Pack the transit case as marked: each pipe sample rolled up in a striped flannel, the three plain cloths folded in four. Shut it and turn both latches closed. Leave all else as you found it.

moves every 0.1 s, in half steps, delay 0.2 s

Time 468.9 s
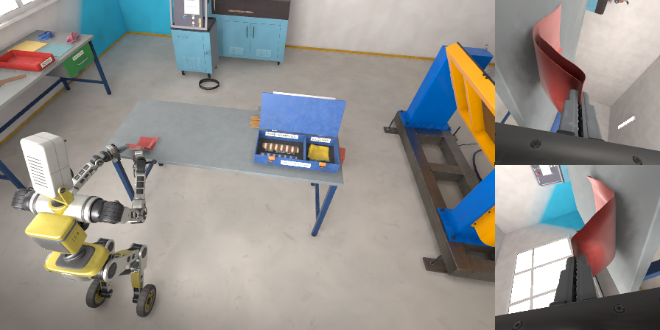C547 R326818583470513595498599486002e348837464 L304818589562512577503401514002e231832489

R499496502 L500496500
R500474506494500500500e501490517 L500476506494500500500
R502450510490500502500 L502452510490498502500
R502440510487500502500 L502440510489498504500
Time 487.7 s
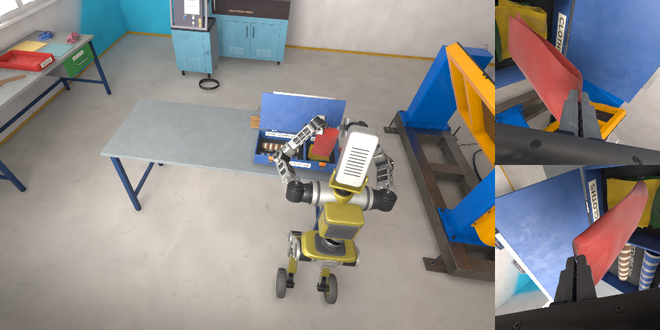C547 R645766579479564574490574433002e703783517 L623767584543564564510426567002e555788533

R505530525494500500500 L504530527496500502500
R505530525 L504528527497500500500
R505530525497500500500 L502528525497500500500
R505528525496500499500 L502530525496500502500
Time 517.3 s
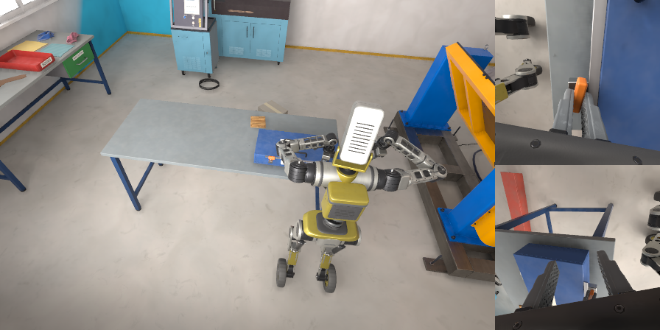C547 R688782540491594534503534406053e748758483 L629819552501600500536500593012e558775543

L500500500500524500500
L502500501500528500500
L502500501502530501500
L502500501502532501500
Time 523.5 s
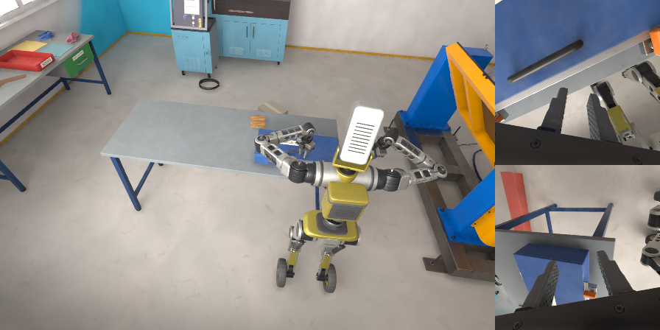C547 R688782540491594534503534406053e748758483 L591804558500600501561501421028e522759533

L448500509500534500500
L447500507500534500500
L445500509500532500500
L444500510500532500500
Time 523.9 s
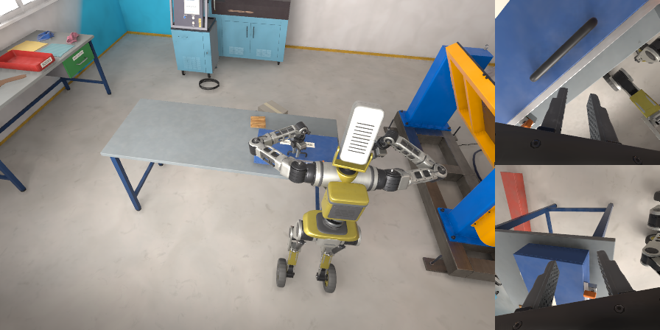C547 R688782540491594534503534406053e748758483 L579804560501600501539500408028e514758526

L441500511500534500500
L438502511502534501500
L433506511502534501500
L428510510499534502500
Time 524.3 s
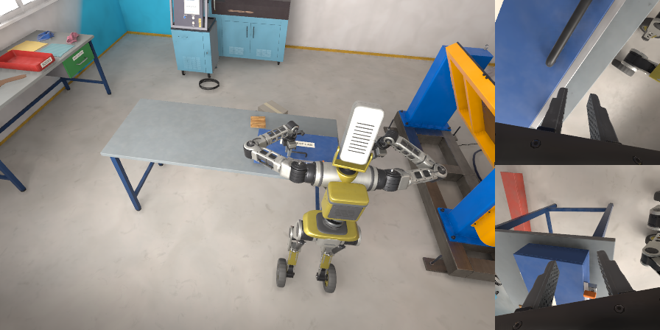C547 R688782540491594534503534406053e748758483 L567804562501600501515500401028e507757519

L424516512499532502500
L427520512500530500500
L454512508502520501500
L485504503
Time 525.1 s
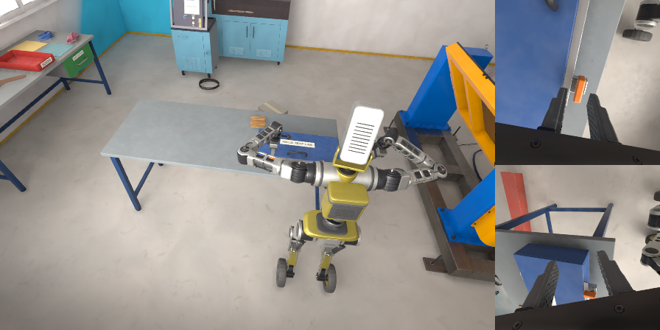C547 R688782540491594534503534406053e748758483 L547808565500600501484501401028e501756509

L493532499
L496530499
L497530500500498500500
L499528502
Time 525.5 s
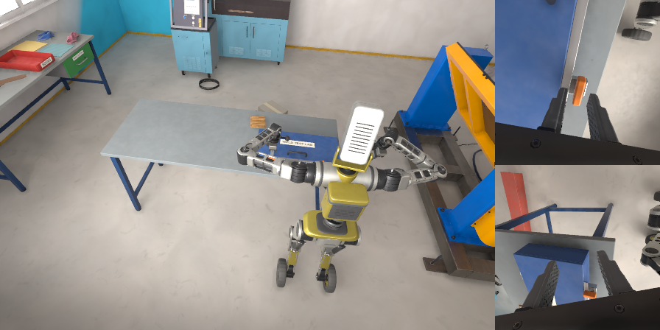C547 R688782540491594534503534406053e748758483 L546814565500600499484500401028e501757509

L500518500
hold
hold
hold
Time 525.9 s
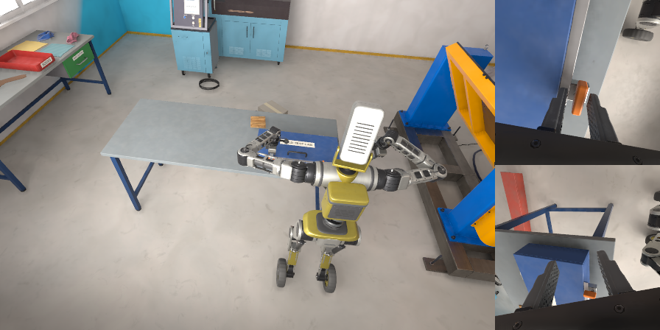C547 R688782540491594534503534406053e748758483 L545818565500600500485500401028e501758509

L500500500
L500500500500500500472
hold
hold
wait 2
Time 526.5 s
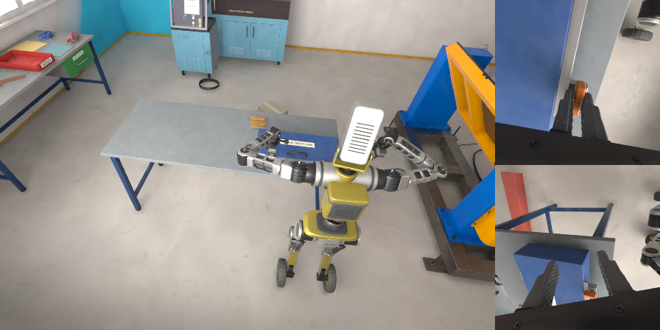C547 R688782540491594534503534406053e748758483 L545819565500600499485499401012e501758508

hold
L500500503500496500500
L500500503500492500500
L500500503500490500500
L500500503500488500500
L500500503500484500500
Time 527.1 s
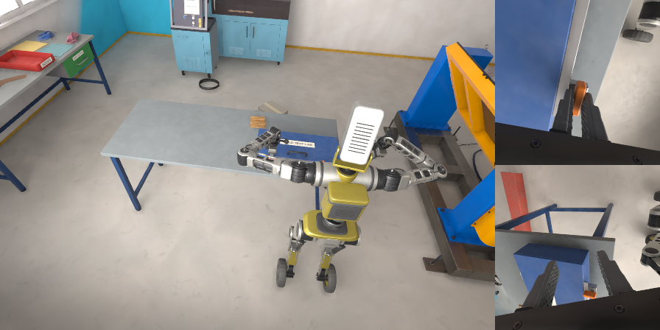C547 R688782540491594534503534406053e748758483 L545819565500600499488499401012e501758508

L500500503500484500500
L500500503500484500500
L500500503500482500500
L500500503500480500500
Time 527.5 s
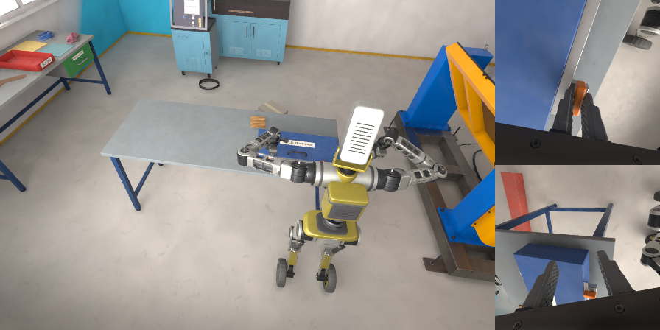C547 R688782540491594534503534406053e748758483 L545819565500600499499499400012e501758508

L500500503500478500500
L500500503500474500500
L502500501500472500500e502494504
L502500501500470500500
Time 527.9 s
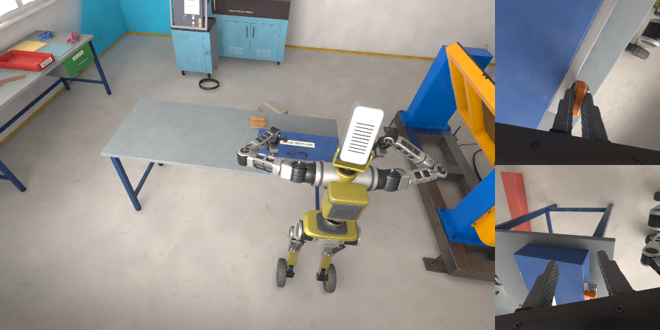C547 R688782540491594534503534406053e748758483 L545819565500600499514499401012e501759508

L502500501500468500500
L502500501500466500500
L502500501500466500500
L502500501500468500500
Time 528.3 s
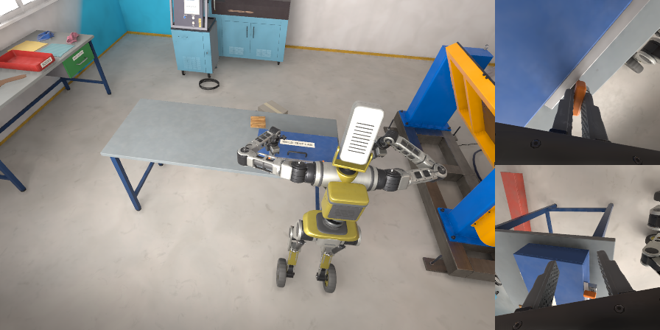C547 R688782540491594534503534406053e748758483 L545819565500600500537499407012e501758508

L502500501500468500500
L501500498500466500500
L501500498499466502500
L501500498499468502500
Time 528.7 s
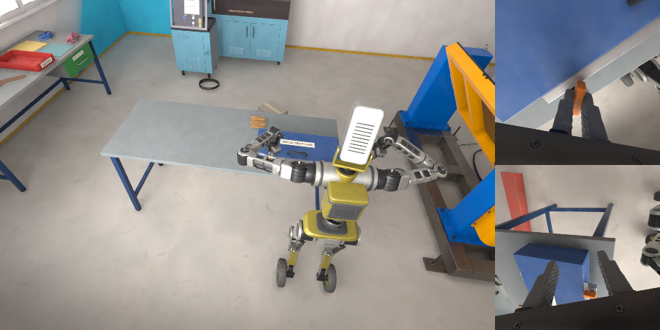C547 R688782540491594534503534406053e748758483 L545819565501600500559500419012e501758508

L503500500499468502500
L503500500499468502500
L501500498499468502500
L503500497499468502500
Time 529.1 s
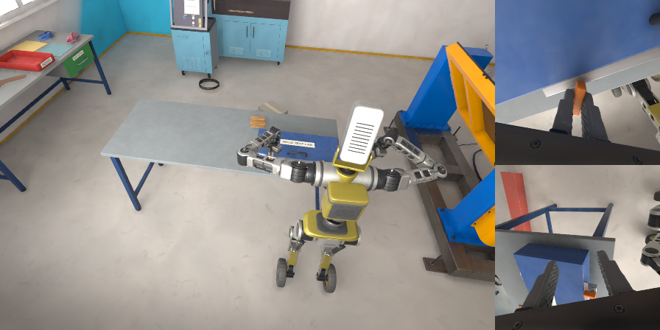C547 R688782540491594534503534406053e748758483 L545819565500600500578500437012e501758508

L503500497499468502500
L504500498500470500500
L504500498500474500500
L504500498500478500500
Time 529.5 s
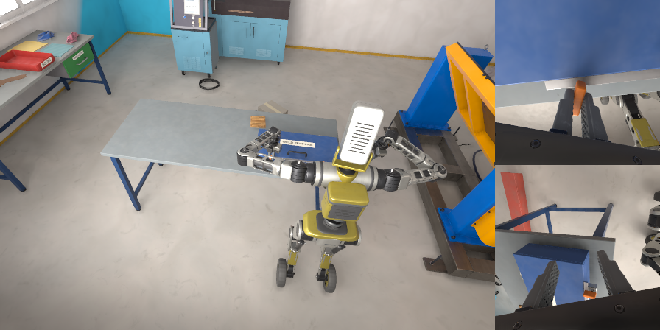C547 R688782540491594534503534406053e748758483 L545819566500600500591500458012e501759508

L504500498500480500500
L504500498498484499500
L504500498498488499500
L505500497498488499500
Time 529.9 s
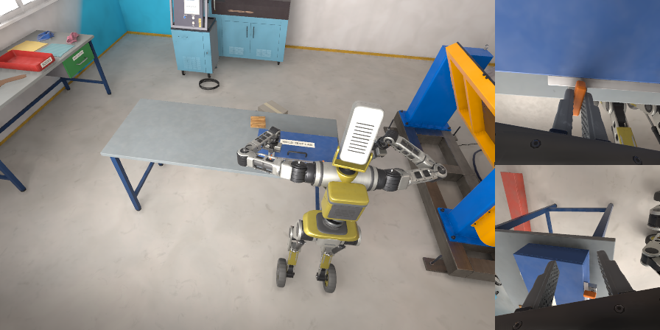C547 R688782540491594534503534406053e748758483 L545819566500600500596500474012e501759508

L505500497498490499500
L505500497498492499500
L505500497498494499500
hold
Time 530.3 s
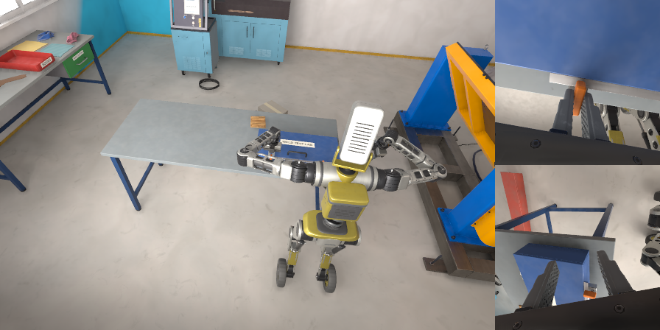C547 R688782540491594534503534406053e748758483 L545819566500600500598500482012e501759508

hold
L500500500500500500500
hold
hold
hold
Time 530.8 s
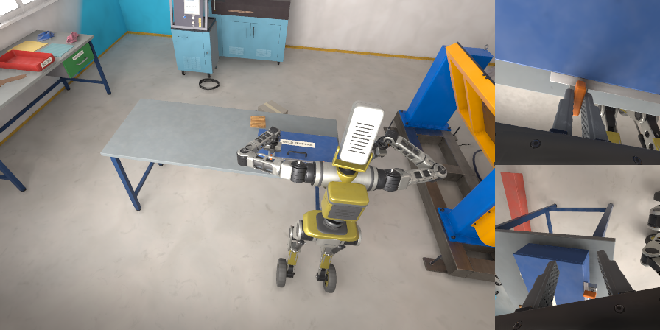C547 R688782540491594534503534406053e748758483 L545819566500600500599500484012e501759508

L500500500500500500520
hold
hold
hold
hold
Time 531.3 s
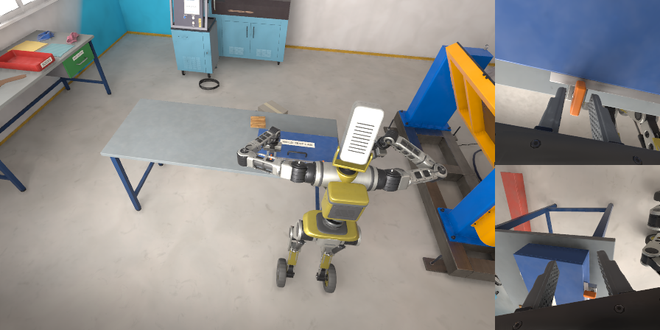C547 R688782540491594534503534406053e748758483 L545818566500600500599500484032e501759508

hold
L503464497497500500503
L505428497497500500513
L501418496
L492424494500500500512
L483426489
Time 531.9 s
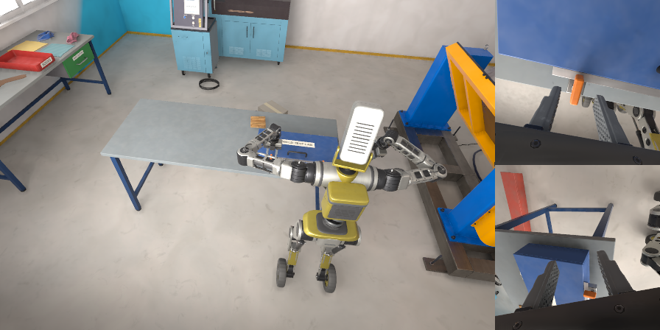C547 R688782540491594534503534406053e748758483 L545808565500600499599500484045e501756508

L475428484500500500512
L465430476
L458430472499500502511
L452434467
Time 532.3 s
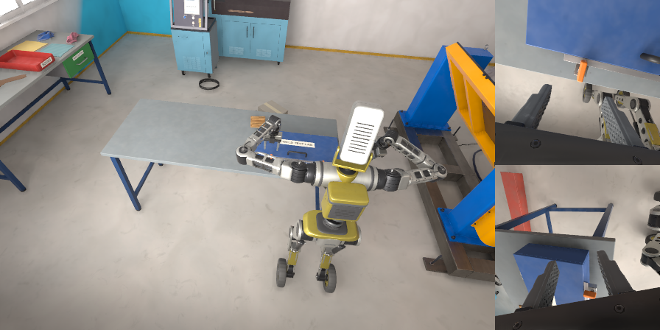C547 R688782540491594534503534406053e748758483 L541792562500600500599500485069e498752504

L450442466
L467464477
hold
hold
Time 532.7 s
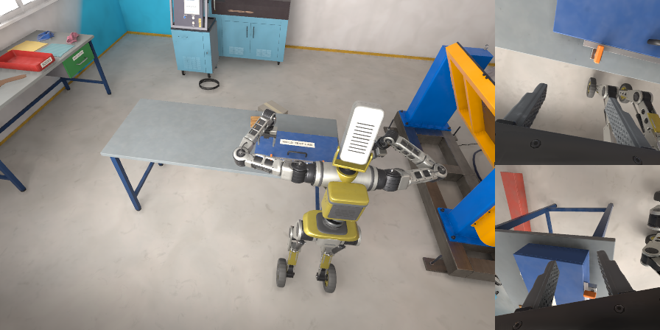C547 R688782540491594534503534406053e748758483 L531778555500600500599500484080e496749497

hold
hold
hold
hold
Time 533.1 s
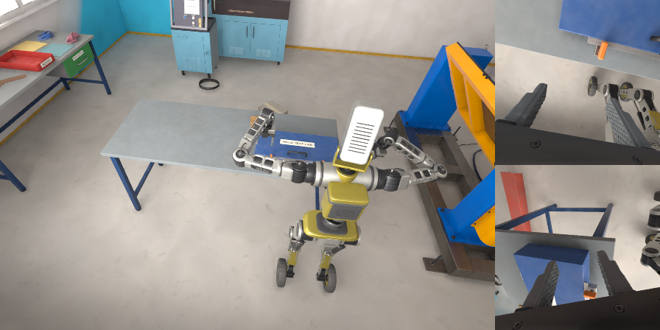C547 R688782540491594534503534406053e748758483 L530778555500600499599500484080e496749497

hold
hold
hold
hold
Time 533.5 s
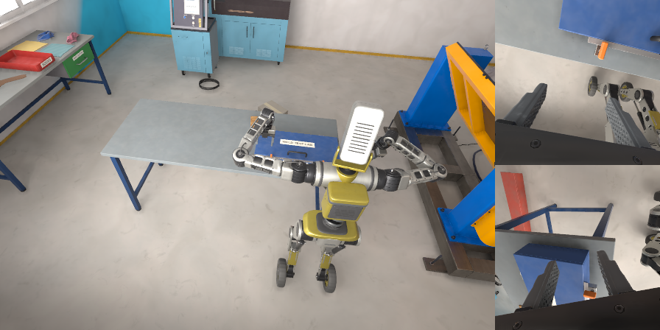C547 R688782540491594534503534406053e748758483 L530778555499600499599500484080e496749498

hold
hold
hold
hold
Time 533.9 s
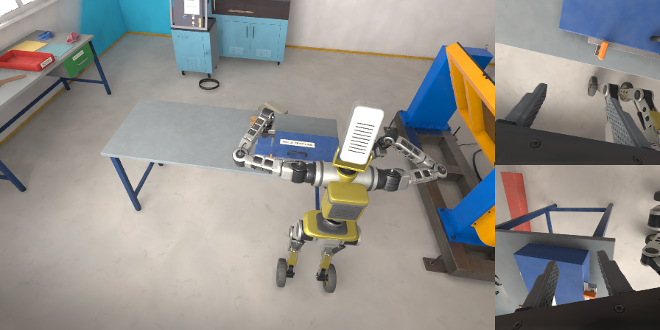C547 R688782540491594534503534406053e748758483 L530778555499600499599500484080e496749498

done
